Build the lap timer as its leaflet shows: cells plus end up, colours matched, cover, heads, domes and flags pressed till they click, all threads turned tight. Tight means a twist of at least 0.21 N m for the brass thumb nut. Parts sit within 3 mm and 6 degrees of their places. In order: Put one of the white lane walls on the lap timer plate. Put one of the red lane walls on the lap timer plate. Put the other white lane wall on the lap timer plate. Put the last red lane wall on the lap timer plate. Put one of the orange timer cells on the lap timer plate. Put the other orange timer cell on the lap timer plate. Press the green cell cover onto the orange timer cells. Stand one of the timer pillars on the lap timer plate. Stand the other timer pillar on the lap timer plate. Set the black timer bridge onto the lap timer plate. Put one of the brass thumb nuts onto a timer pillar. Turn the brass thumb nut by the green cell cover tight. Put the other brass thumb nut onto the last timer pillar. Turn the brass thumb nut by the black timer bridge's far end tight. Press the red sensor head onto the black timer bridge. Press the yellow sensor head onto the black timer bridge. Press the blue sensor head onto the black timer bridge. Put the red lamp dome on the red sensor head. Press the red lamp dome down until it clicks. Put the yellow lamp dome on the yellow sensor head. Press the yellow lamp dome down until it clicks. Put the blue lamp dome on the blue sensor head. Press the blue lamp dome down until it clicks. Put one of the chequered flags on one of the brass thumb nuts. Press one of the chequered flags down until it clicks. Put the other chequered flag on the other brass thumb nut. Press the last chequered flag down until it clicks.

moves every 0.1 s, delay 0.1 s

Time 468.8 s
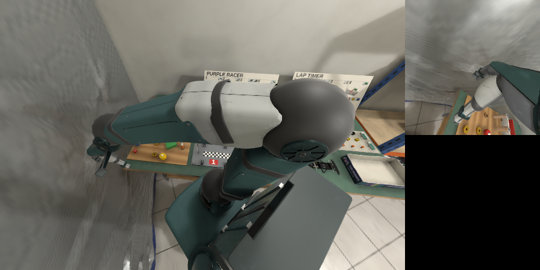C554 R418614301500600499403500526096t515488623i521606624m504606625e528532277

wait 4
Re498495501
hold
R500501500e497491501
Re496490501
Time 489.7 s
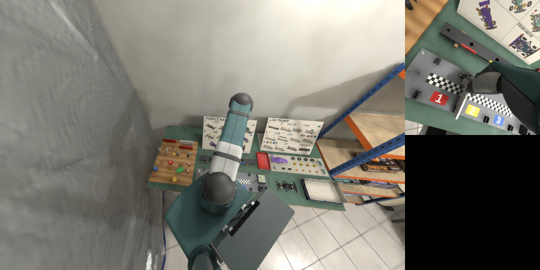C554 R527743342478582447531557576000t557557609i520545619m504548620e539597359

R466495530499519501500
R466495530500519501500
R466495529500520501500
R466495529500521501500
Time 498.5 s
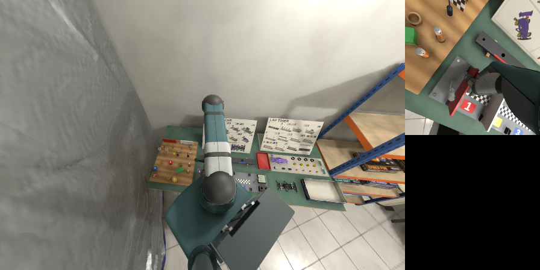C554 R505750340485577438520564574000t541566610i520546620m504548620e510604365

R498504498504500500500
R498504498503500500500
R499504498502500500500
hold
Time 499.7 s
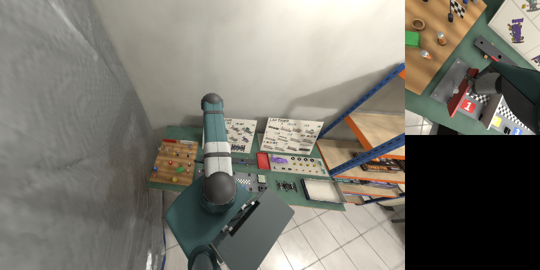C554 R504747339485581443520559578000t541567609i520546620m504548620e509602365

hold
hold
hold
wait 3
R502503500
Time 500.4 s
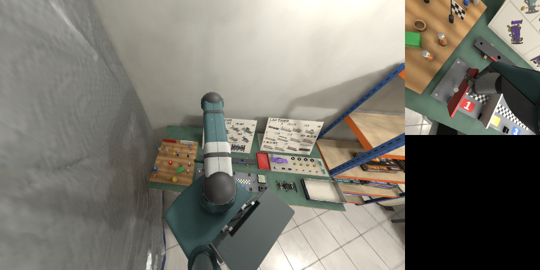C554 R504746339485581443520559578000t541567609i520546620m504548620e509600364

R503507500499500500500
R502510500
R501509501
R500506502
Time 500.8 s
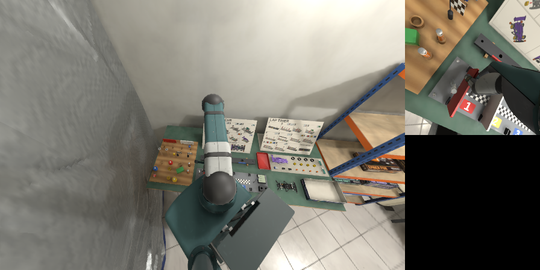C554 R505749339485580442520560578000t541567609i520546620m504548620e510603365

R500503502
R499502501502500500500
R498503499503500500500
R498505498504500500500
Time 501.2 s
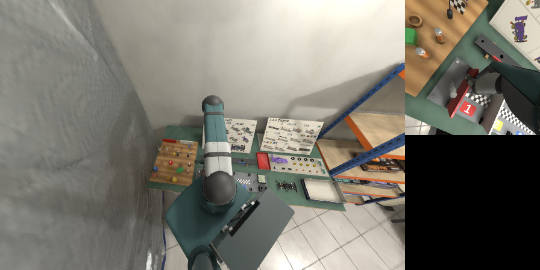C554 R505751340485581444519558579000t541567609i520545619m504548620e510605365

R498505498504501500500
hold
hold
hold
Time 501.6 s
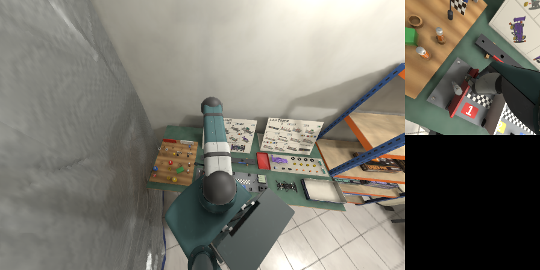C554 R504752339485584447520555581000t541567609i520546620m504548620e509607366

Rt504490505
hold
Rt504490505
Rt503491504
Rt503498501
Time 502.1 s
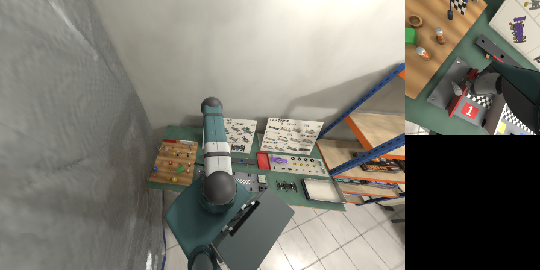C554 R504752339485583447520555581000t545558614i520545619m504548620e509607365

Rt500502499
Rt499503498
Rt499501499
hold
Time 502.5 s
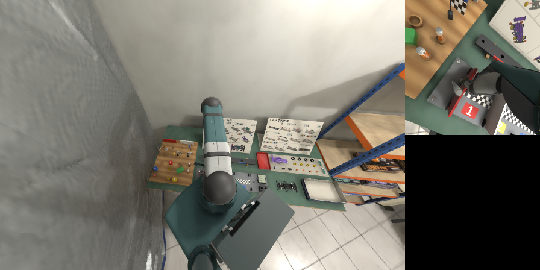C554 R504752339485583447520555581000t547556614i520545619m504548620e509607365

hold
R501494499t507501497
R501486500500501500500
R497481507500504500500t506501497
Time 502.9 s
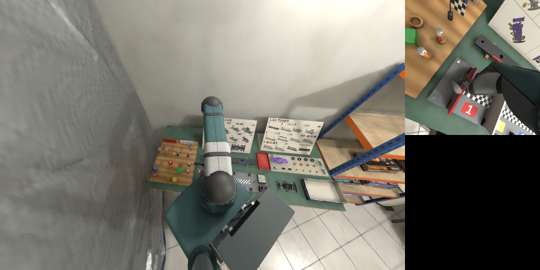C554 R504750339484583447520555581000t551556613i520545619m504548620e510606365

R492481514500508501500t505501497
R485484526499515501500t504500498
R479488535498521502500
R476491540498523502500
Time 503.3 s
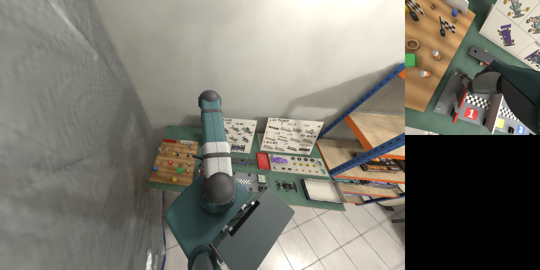C554 R499743348474583450533556576000t557557609i520545619m504548620e506597364

R476491541499524501500
R476491540499525501500
R475490540499525501500
R475490540499525501500
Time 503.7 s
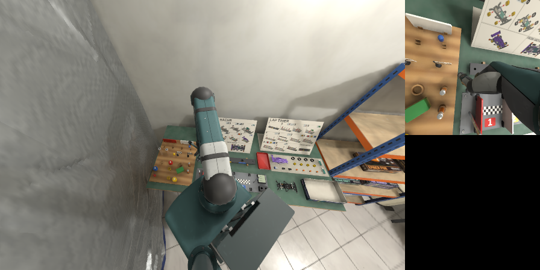C554 R488739366456581462557558557000t557557609i520545619m504548620e499592361

R476491540499525501500
R475491539499526501500
R475490539499526501500
R475490539499526500500
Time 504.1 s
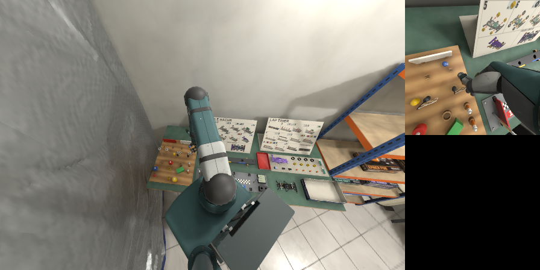C554 R475734386442580483575560527000t557557609i520545619m504548620e491590359

R475491539499526500500
R475492538499526500500
R475496537499525500500
R479512530500521500500
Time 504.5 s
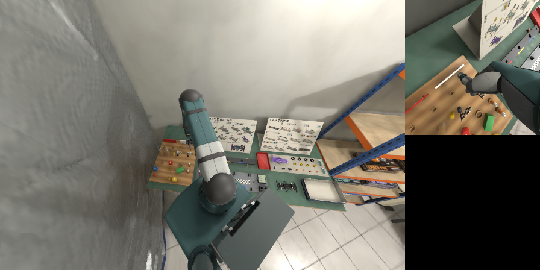C554 R465731402440580502580560498000t557557609i520545619m504548620e487592359

R485527522500515500500
R493528512500508500500
R498520504
R500511500
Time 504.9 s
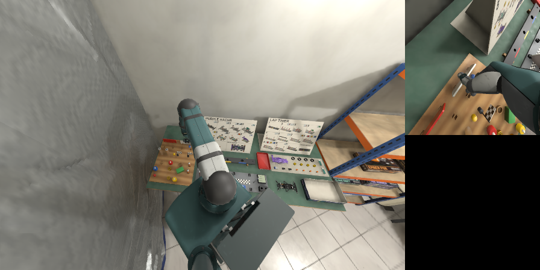C554 R460740410441580512578560483000t557557609i520545619m504548620e484606360

hold
hold
hold
hold
R500505500
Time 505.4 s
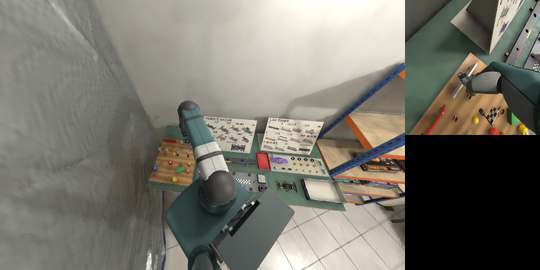C554 R460742410441580513578560483000t557557609i520545619m504548620e483608360

R500511500
R500517500
R500520500
R501517502
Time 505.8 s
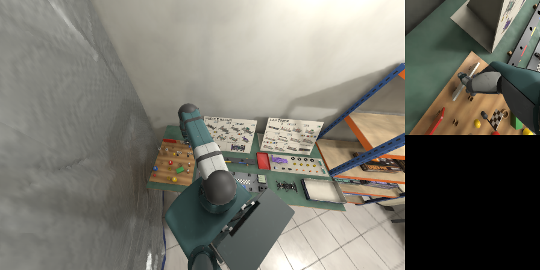C554 R460748410441580512578560483000t557557609i520545619m504548620e483613361

R501511503
R501505502
hold
R500501500500501500500
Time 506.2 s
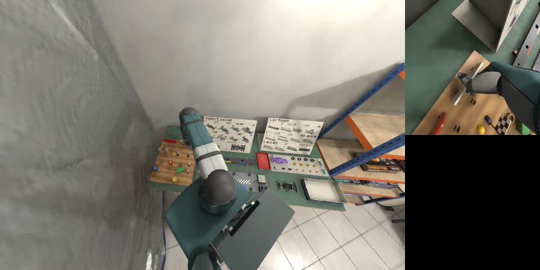C554 R460752411441580513578560483000t557557609i520545619m504548620e483618361

hold
R500500500
Rt492506499
Rt491509497
Rt492508497
